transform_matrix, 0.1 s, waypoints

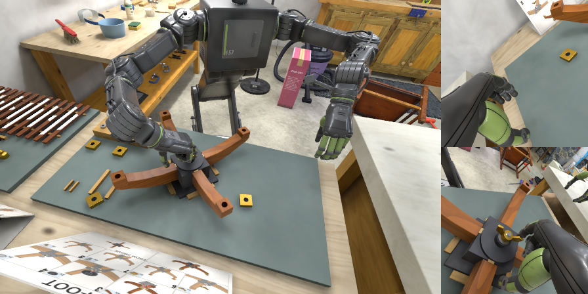R 503 -320 897, 0 1 -100, -20 98 1, 47, tips 15 8 125, 14 97 124, 6 44 74, -10 40 66, -22 39 60. L 584 107 943, 1 0 -100, -86 51 0, 59, tips 15 -10 124, 21 -83 125, 4 -84 125, -12 -84 122, -27 -83 111. Base. Camera 922 -345 1385, -65 24 -72, 28 96 7
right matrix: -0.980 -0.198 -0.004 0.503 -0.198 0.980 0.013 -0.320 0.001 0.014 -1.000 0.897; gripper: 0.047; thumb: 0.015 0.008 0.125; index: 0.014 0.097 0.124; middle: 0.006 0.044 0.074; ring: -0.010 0.040 0.066; little: -0.022 0.039 0.060
left matrix: -0.514 -0.858 0.007 0.584 -0.858 0.514 0.004 0.107 -0.007 -0.004 -1.000 0.943; gripper: 0.059; thumb: 0.015 -0.010 0.124; index: 0.021 -0.083 0.125; middle: 0.004 -0.084 0.125; ring: -0.012 -0.084 0.122; little: -0.027 -0.083 0.111
base: 0.000 0.000 0.000

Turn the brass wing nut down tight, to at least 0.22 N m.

right matrix: -0.983 -0.183 -0.002 0.505 -0.183 0.983 0.007 -0.329 0.001 0.007 -1.000 0.899; gripper: 0.033; thumb: 0.015 0.009 0.125; index: 0.018 0.054 0.120; little: -0.021 0.039 0.059
left matrix: -0.515 -0.857 0.010 0.584 -0.857 0.515 0.009 0.106 -0.013 -0.003 -1.000 0.943; index: 0.021 -0.084 0.125; little: -0.028 -0.086 0.110
base: 0.000 0.000 -0.001
